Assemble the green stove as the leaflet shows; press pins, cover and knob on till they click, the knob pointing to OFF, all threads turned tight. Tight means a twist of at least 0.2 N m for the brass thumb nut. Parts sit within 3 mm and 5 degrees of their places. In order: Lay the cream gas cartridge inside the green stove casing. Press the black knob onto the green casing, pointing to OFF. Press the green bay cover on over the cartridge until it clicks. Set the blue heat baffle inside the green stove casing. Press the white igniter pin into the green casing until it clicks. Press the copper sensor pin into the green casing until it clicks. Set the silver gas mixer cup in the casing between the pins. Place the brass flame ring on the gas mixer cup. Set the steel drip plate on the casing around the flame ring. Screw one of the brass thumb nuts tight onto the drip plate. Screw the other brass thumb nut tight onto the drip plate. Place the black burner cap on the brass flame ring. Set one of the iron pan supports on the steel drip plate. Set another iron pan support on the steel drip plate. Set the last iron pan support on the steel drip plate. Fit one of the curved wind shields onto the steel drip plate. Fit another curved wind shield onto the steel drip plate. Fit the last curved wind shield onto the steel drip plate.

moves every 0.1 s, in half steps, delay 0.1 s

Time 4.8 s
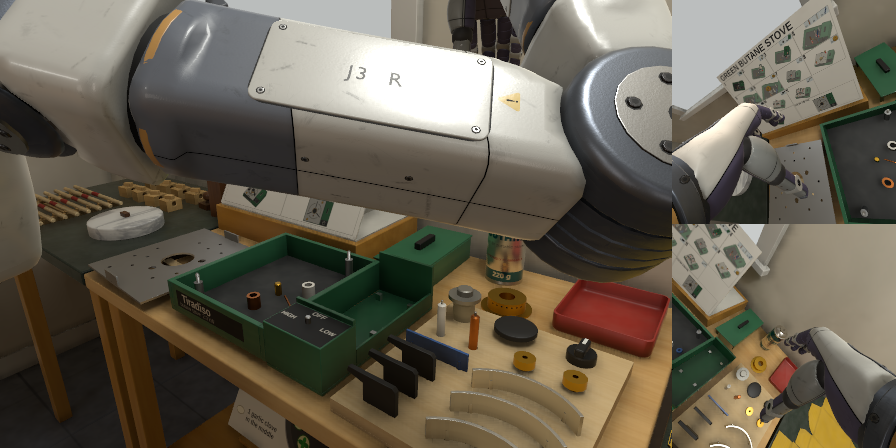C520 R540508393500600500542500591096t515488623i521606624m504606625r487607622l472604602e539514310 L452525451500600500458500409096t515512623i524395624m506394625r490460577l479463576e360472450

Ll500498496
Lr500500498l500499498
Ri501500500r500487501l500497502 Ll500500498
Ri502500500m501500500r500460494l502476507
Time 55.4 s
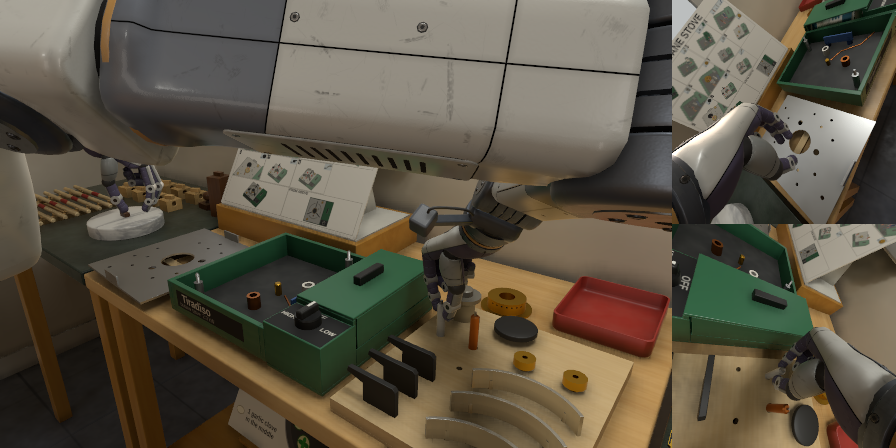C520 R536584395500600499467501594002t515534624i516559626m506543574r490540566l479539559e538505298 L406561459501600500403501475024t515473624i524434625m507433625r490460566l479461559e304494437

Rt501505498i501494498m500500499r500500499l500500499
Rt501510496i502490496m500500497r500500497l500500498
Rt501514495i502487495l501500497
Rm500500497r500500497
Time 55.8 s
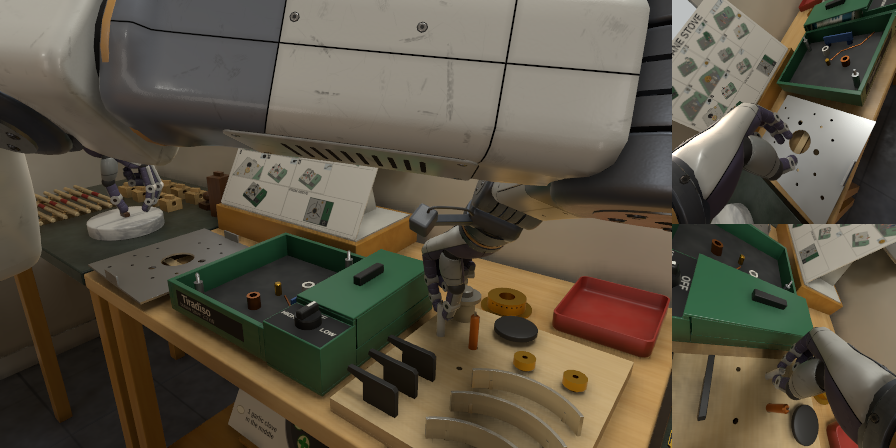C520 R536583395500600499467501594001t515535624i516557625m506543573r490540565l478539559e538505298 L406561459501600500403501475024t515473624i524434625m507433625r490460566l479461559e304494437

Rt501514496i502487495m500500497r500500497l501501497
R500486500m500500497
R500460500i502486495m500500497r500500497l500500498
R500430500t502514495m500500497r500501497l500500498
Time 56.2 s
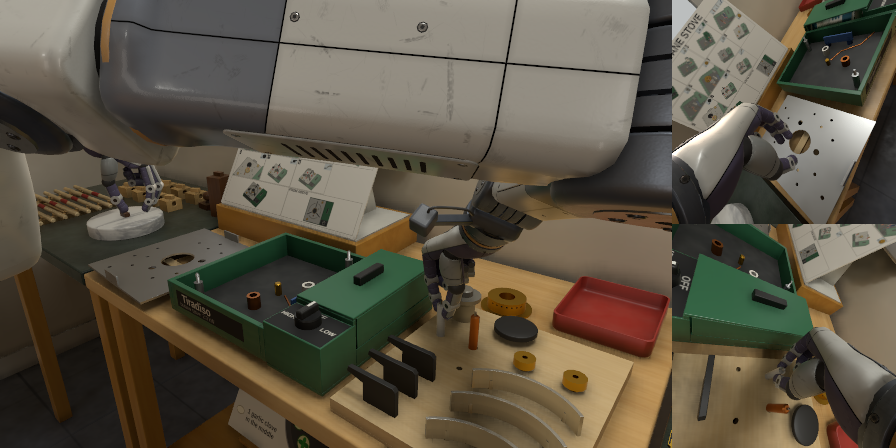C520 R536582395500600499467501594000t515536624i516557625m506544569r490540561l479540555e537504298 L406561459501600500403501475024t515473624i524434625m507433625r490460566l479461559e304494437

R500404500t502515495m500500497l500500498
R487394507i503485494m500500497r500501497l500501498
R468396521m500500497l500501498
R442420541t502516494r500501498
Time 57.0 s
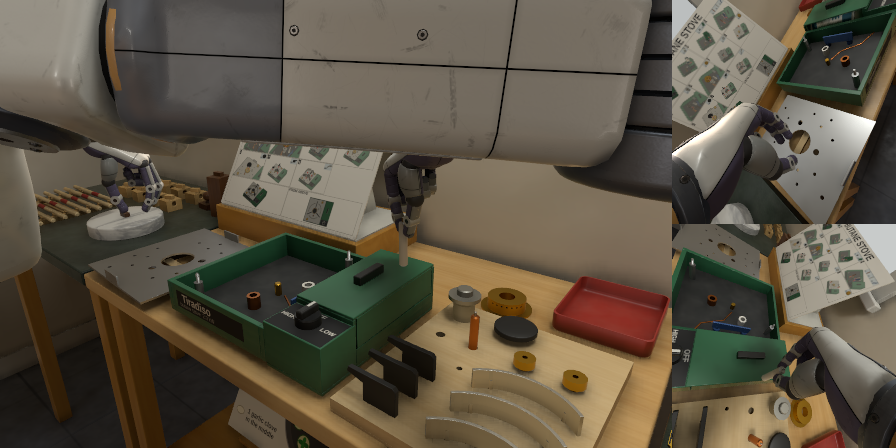C520 R519555407500600499467501594000t515536624i516556625m507545563r490542556l478541551e540504307 L406561459500600500403500475024t515473624i524434625m507433625r490460566l479461559e304495437

R392500576501500501500r500501500
R393504574r500501500
R396512572
R414532559
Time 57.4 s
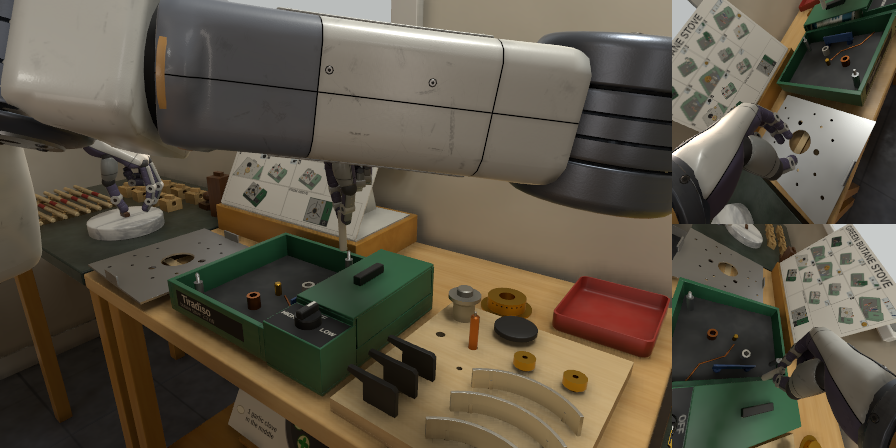C520 R500556420500600499467500594000t515536624i516556625m507545563r490543556l478542551e540510322 L406561459500600500403500475024t515473624i524434625m507433625r490460566l479461559e304495437

R447560537
R475578517e490530524
R493576504
R499554499
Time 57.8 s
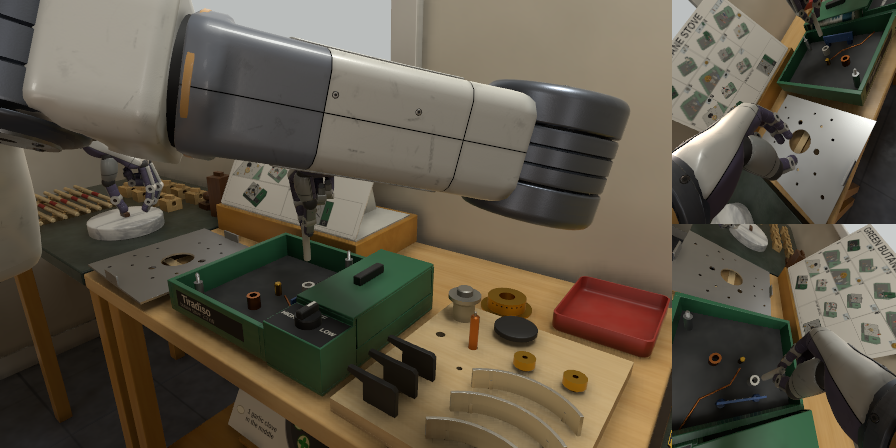C520 R487568428500600499467501594000t515536624i516556625m507545563r490543556l478542551e537518335 L406561459501600500403501475024t515473624i524434625m507433625r490460566l479461559e304495437

R500528497
hold
hold
hold
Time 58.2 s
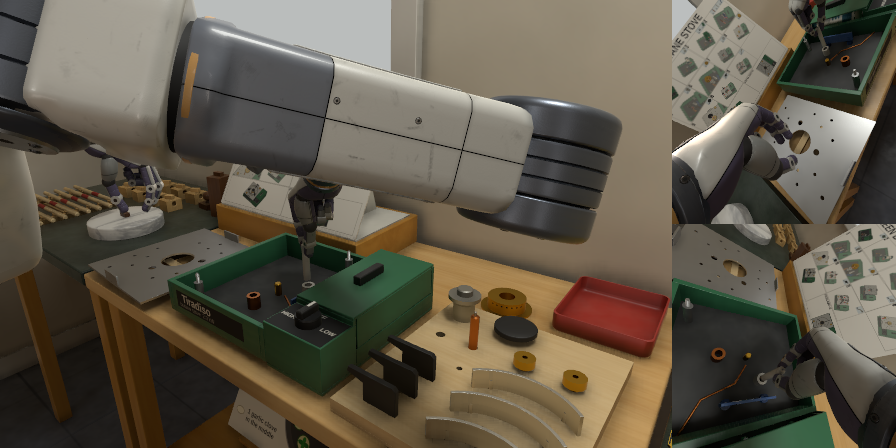C520 R487573428500600500467500594000t515536624i516556625m507545563r490543556l478542551e537520334 L406561459501600500403501475024t515473624i524434625m507433625r490460566l479461559e304495437

hold
R501502501
R501504501501500501500
R503506500503500503500
R504506499
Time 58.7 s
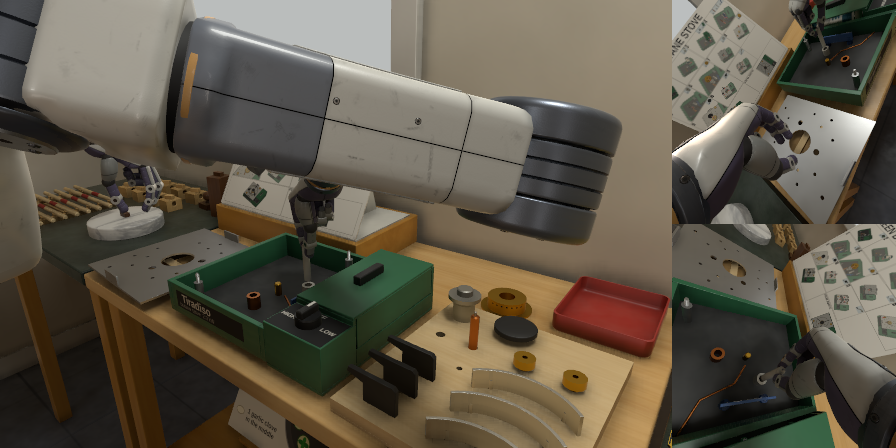C520 R488573428499600500467499594000t515536624i516556625m507545563r490543556l478542551e537520334 L406561459501600500403501475024t515473624i524434625m507433625r490460566l479461559e304495437

R503508500
R500510500
R499512501
R500512500
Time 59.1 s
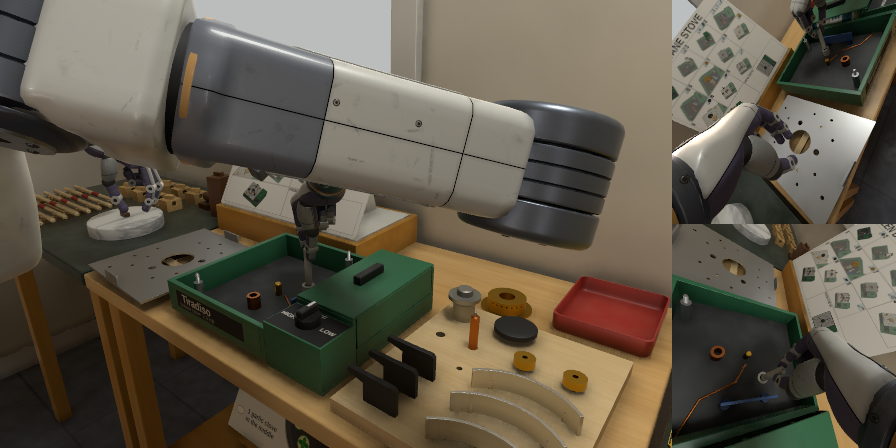C520 R488575428498600501467499594000t515536624i516556625m507545563r490543556l478542551e537520333 L406561459501600500403501475024t515473624i524434625m507433625r490460566l479461559e304495437

R500512500
R500510500
R500506500
hold
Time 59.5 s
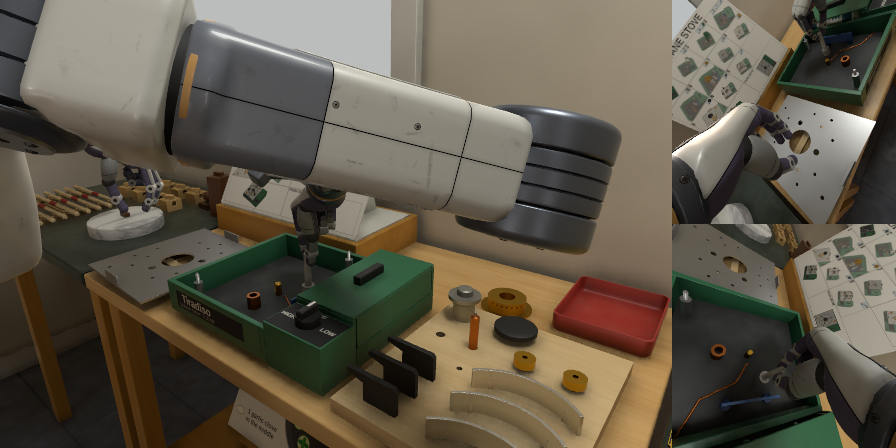C520 R488577428498600501467498594000t515536624i516556625m507545563r490543556l478542551e537521333 L406561459501600500403501475024t515473624i524434625m507433625r490460566l479461559e304495437

hold
R500506500t503521492i504480491
R500512500t504530486i506471485
R500516500t504531485i506470484
R500518500t504531485
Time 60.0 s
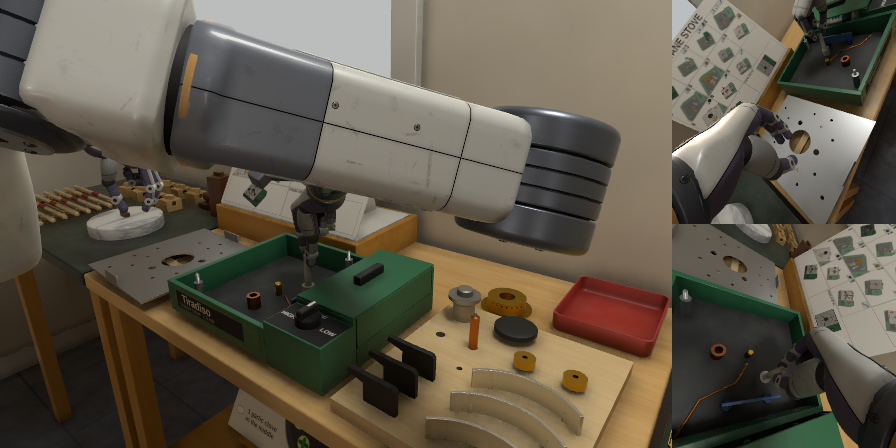C520 R488578428498600501467498594000t516537624i516556625m507545563r490543556l478542551e537522333 L406561459501600500403501475024t515473624i524434625m507433625r490460566l479461559e304495437

R500516500
R501516499
R500520497500500500500
R500522497
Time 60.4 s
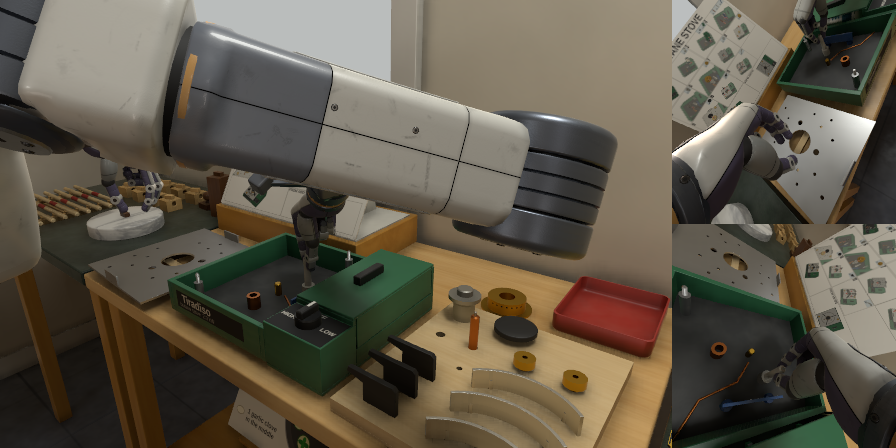C520 R488580428498600502467498594000t515537623i516556625m507545563r490543556l478542551e536522333 L406561459501600500403501475024t515473624i524434625m507433625r490460566l479461559e304495437

R500522497
hold
hold
R500506500t503523490i504476489
R500500500t501508497i501491497
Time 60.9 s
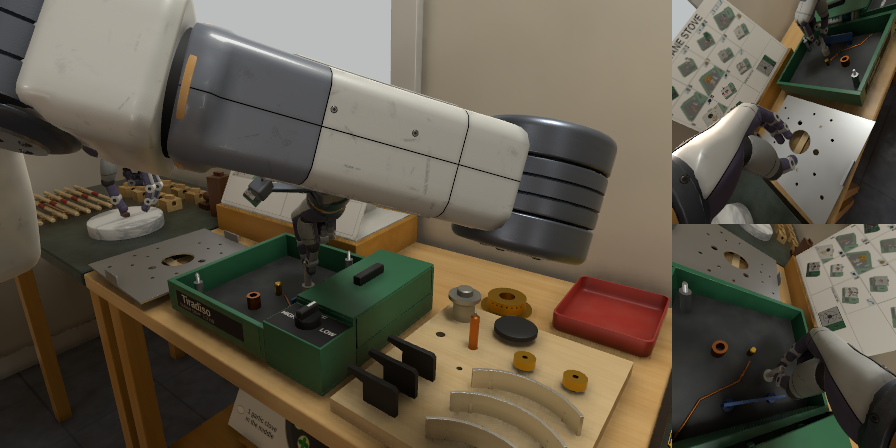C520 R488581428498600502467497594000t515537623i516556625m507545563r490543556l478542551e536523333 L406561459501600500403501475024t515473624i524434625m507433625r490460566l479461559e304495437

R500498500t500499500i500501500
R500496500t500497500i499503500
Rt500496500i499505500
R500492500t500492500i499508499m500500502r500498503l500499504
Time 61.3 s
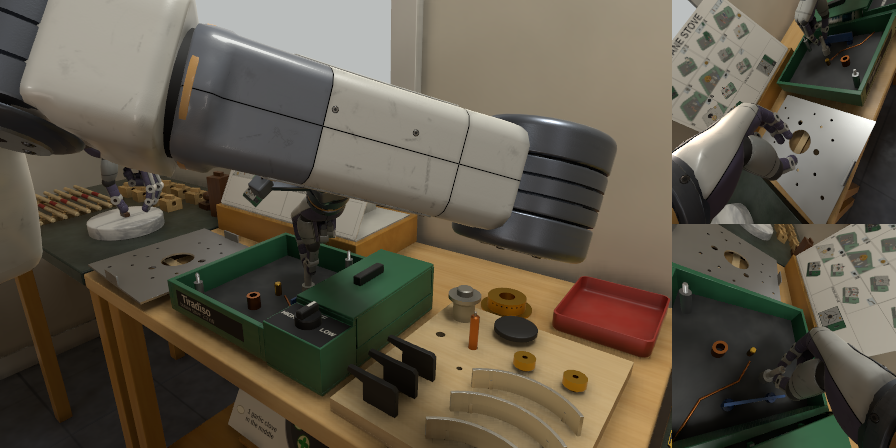C520 R488581428498600501467498594002t515535624i516559625m507545563r490543556l478542551e536523333 L406561459501600500403501475024t515473624i524434625m507433625r490460566l479461559e304495437

R500476500i499507500m500499507r500497504l500499503
R501454499m500499505r500499505l501498506
R510430493m500497505r500499503l500500503
R525420483m500499504l500501503
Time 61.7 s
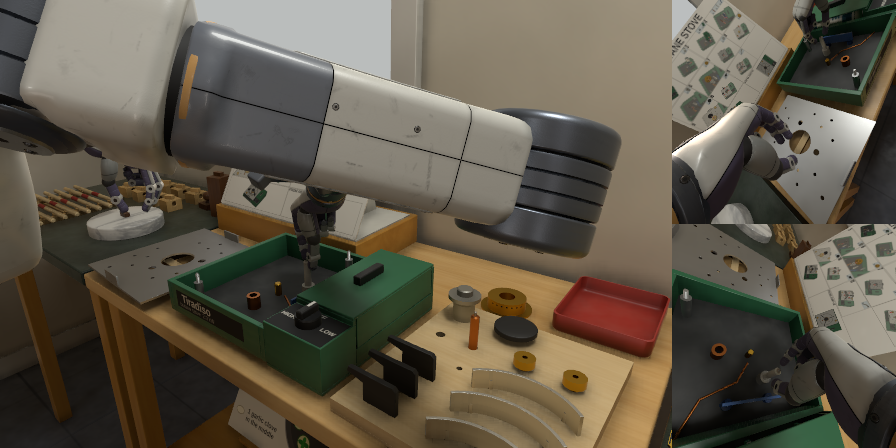C520 R488576428498600501467498594012t515528624i515567625m507544568r490541560l478540554e537521333 L406561459501600500403501475024t515473624i524434625m507433625r490460566l479461559e304495437

R558442459t500500501i500499500r500500502l500500502
R589476436r500500502
R607496420499502499500m500501502r500500502
R611500418r500500502l501500501
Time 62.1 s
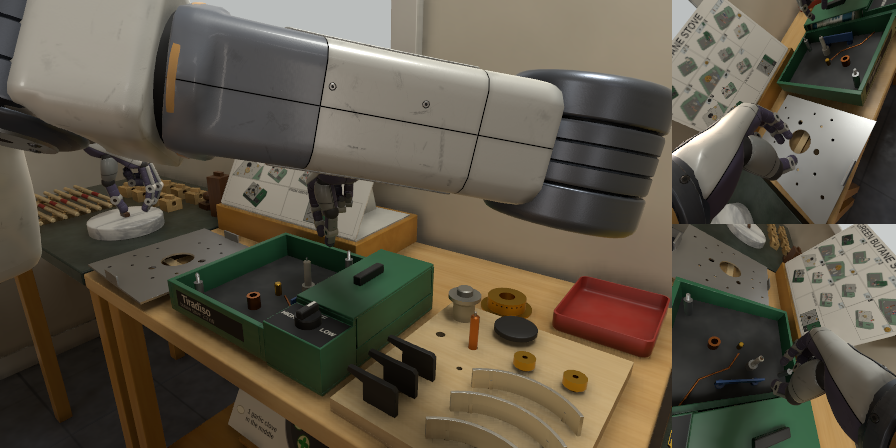C520 R498565421499600501467498594012t515527624i515567625m507542572r490541563l478540558e540514322 L406561459501600500403501475024t515473624i524434625m507433625r490460566l479461559e304495437

R610500420499500499500r500500502l501500501
R610500420m499501501r500500502
R610500420l500499501
R608502421499500499500r500500501
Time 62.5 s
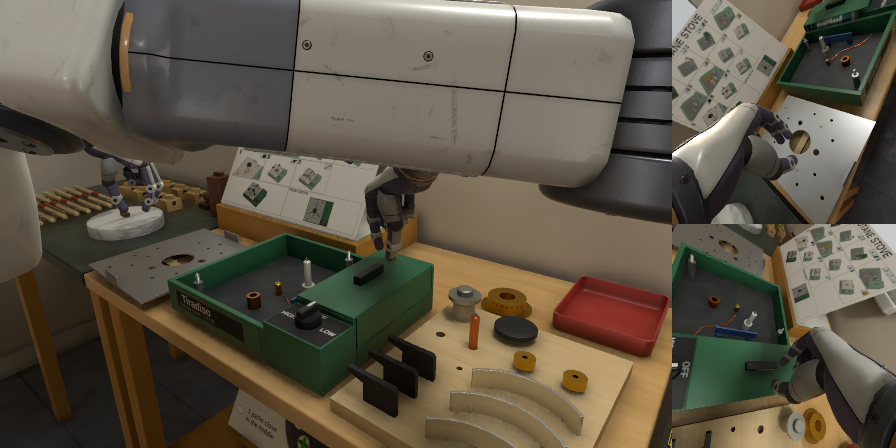C520 R520565405499600501468499595012t515527625i515566625m507543573r490540565l479540559e539505302 L406561459501600500403501475024t515473624i524434625m507433625r490460566l479461559e304495437

R607508423m500500501
R598516428
R569534450499500499500
R538548473
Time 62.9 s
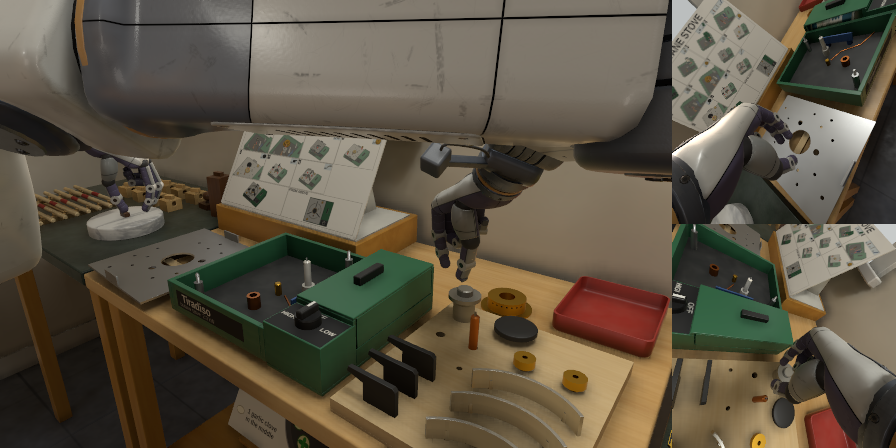C520 R541566390500600501468499595013t515527625i515566625m506543574r490540566l478539560e536498291 L406561459501600500403501475024t515473624i524434625m507433625r490460566l479461559e304495437

R513540490
hold
hold
hold
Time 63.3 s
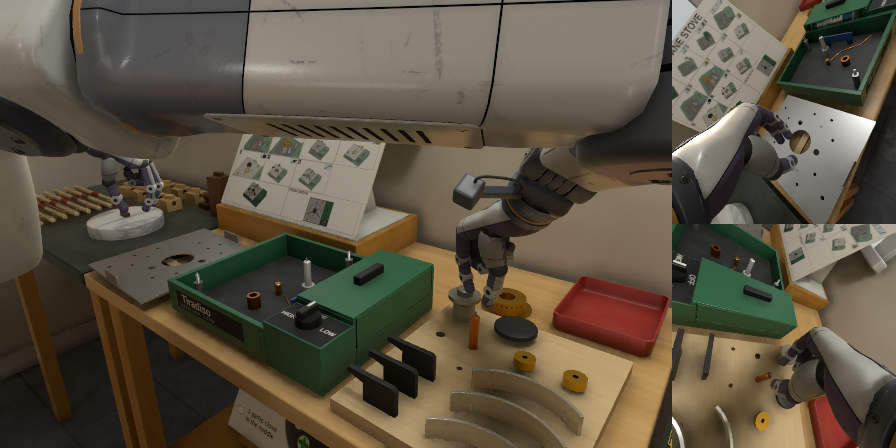C520 R546573387500600500468500595013t515527625i515566625m506543574r490540566l478539560e535498291 L406561459501600500403501475024t515473624i524434625m507433625r490460566l479461559e304495437

hold
hold
hold
R499498501
hold
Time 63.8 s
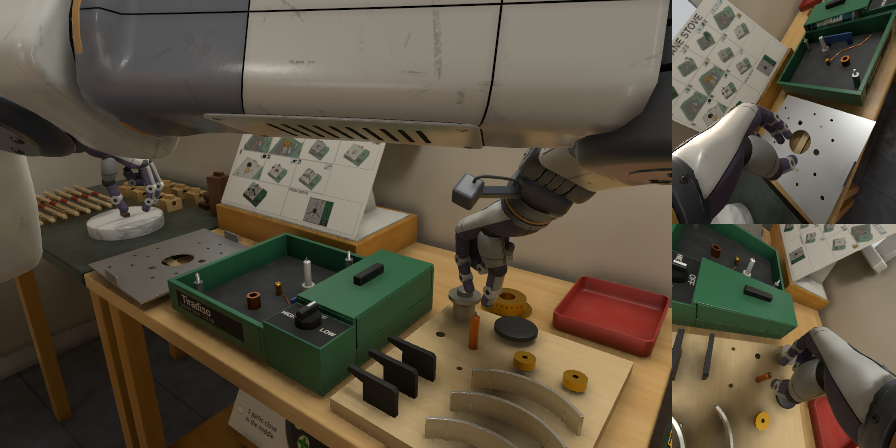C520 R546573387500600500468500595013t515527625i515566625m506543574r490540566l478539560e535498291 L406561459501600500403501475024t515473624i524434625m507433625r490460566l479461559e304495437

hold
hold
R500524500499500501500
R501548499499498501500
